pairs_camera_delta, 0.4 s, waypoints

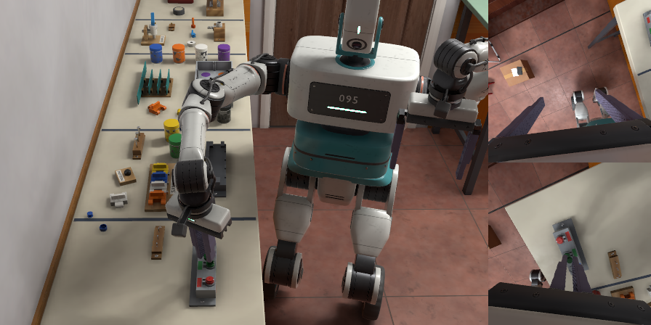R -85 204 1268, 6 69 72, -89 -29 35, 13. L 393 10 1221, -2 79 61, -97 -16 18, 128. Base. Camera 1008, 2 -79 -61

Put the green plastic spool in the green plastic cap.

R: position x=+7 y=+5 z=+1 rotation rx=-0.1 ry=+0.1 rz=+0.1 grip=-4 | L: position x=+0 y=+0 z=+0
